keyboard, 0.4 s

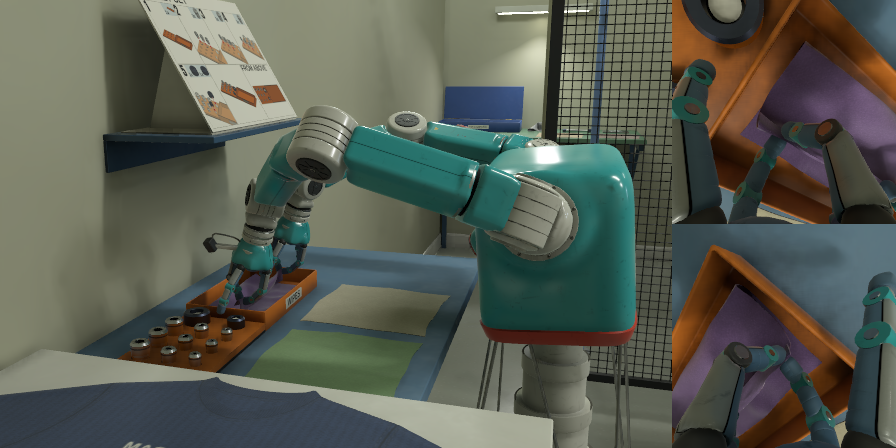R -124 444 1516, -26 96 9, 87 27 -42, 0, tips 0 -7 120, 85 0 117, 0 4 118, -75 0 122. L -187 445 1318, -25 96 9, -86 -26 43, 0, tips 0 7 121, 75 0 122, 0 -6 121, -75 0 122. Base. Camera 488, 0 22 98, 100 1 0

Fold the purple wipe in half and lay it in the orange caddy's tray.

R> d5 f7 s2 L> d5 f7 s2 e1
